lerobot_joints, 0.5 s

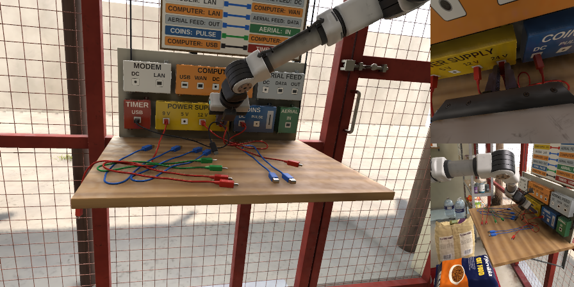R joints 66 100 -121 102 33 -53 -77, 831 -286 76, 62 -44 -64, -57 -82 1, 12. Torso joints 683. Base. Camera 254 362 231, 65 -71 -26, -72 -69 7
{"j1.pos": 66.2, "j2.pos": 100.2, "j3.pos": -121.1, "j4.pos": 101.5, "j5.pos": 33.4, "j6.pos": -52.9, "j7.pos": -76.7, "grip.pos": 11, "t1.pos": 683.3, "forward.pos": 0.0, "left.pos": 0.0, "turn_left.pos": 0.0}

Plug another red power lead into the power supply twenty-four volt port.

{"j1.pos": 66.3, "j2.pos": 100.1, "j3.pos": -121.2, "j4.pos": 101.5, "j5.pos": 33.1, "j6.pos": -52.9, "j7.pos": -76.6, "grip.pos": 23, "t1.pos": 683.4, "forward.pos": -0.3, "left.pos": 0.1, "turn_left.pos": 0.0}
